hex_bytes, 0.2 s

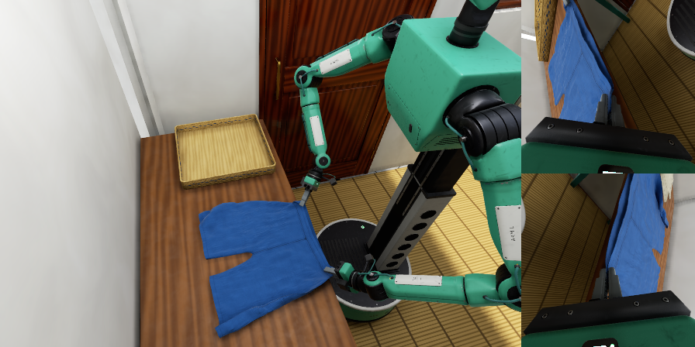R 196 1120 818, -40 63 -66, -37 -77 -52, 3. L 267 1126 504, -57 63 52, 52 77 -36, 3. Base. Camera 1944, 1 75 67, 100 -1 0

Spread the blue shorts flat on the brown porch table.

8347D97DC8087FA78CF778398267E77E17E6879FFF800800800
